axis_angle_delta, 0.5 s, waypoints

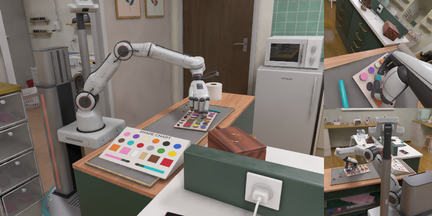R 699 183 16, 0 1 -100, 42 -91 0, 12, tips 25 43 155, 25 88 156, 9 64 89, -14 61 80, -31 59 73. Base. Camera 1099 -1121 535, -42 85 -33, 90 43 -4

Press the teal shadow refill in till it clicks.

position: 0.0 -0.1 1.5; gripper: 0.6; thumb: 0.0 0.5 0.0; index: 0.0 -0.2 0.0; middle: 0.0 -0.2 1.6; ring: 0.0 -0.4 1.4; little: 0.1 -0.4 1.2
